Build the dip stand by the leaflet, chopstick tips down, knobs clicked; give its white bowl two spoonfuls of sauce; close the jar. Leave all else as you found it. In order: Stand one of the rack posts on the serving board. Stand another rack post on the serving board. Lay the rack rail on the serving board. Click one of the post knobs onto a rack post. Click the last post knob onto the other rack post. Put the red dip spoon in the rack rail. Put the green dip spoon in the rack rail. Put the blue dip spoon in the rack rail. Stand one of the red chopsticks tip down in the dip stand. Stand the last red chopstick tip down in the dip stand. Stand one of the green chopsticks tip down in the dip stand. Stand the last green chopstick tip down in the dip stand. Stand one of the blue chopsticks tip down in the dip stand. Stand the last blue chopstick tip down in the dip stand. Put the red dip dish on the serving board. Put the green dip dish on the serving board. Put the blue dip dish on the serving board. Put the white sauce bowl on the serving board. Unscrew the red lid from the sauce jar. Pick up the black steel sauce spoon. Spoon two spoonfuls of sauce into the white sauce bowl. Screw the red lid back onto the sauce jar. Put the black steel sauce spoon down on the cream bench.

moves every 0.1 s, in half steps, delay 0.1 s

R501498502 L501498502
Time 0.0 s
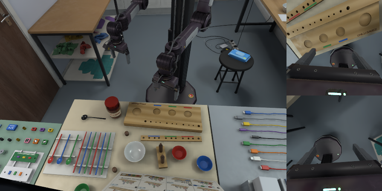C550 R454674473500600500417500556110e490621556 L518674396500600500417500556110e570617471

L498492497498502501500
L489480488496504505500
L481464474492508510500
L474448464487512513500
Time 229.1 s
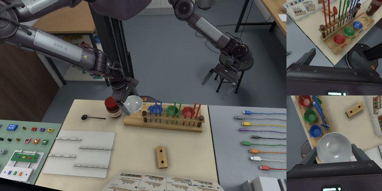C550 R479664375528595489462500407099e409543353 L576670393442571459442500582110e545599466

R499580563499502498500
R500584550499502498500e499602527
R499578542500502500500
R500562526
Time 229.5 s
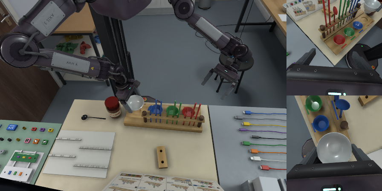C550 R479682388529595488460500408099e408566358 L575670393442571459442500582110e545599466

R499546513
R499530506
R498516504
R499506503
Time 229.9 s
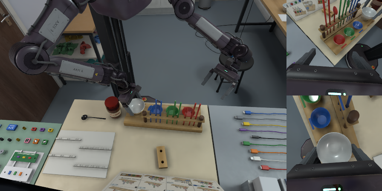C550 R479691391528595488460500408099e408576362 L576670393442571459442500582110e545599466

hold
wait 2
R498500501
R498502501497500499500
R499506503
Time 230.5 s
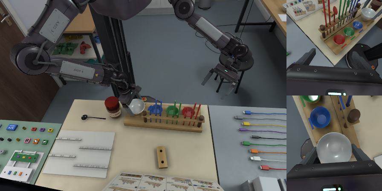C550 R479692390528595488460500408099e408577362 L576670393442571459442500582110e545599466

R499510503
R499512503
R499510503
hold
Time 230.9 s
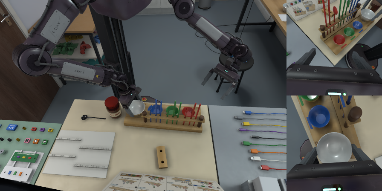C550 R479694390529595487460499408099e409579363 L576670393442571459442500582110e545599466

R499500503
hold
hold
R499498503500500500511
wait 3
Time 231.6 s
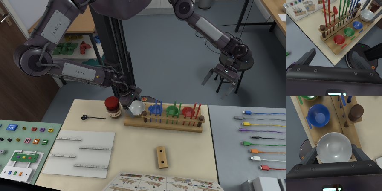C550 R479695390528595487460500408099e409580363 L576670393442571459442500582110e545599466

hold
hold
hold
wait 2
Le519494507
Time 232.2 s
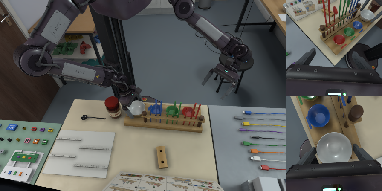C550 R479695390528595487460500408110e409579363 L576670393442571459442500582110e545599466

Le528490510
R496490505 L501488502e523490506
R491472508 L503472501500496500500e509494499
R485454510 L508454497500492500500e497494492
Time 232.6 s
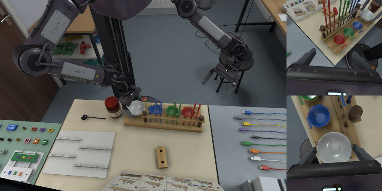C550 R478694391528595487460500408110e409579363 L576668393443571459442500581110e549598468

R482444512 L510434493500488500500e494490484
R482450534498496494500 L514418488500484500500e498484479
R485464568497490488500 L520412487500482500500e510476479
R487476593496486483500 L524416486501478502500e517472482
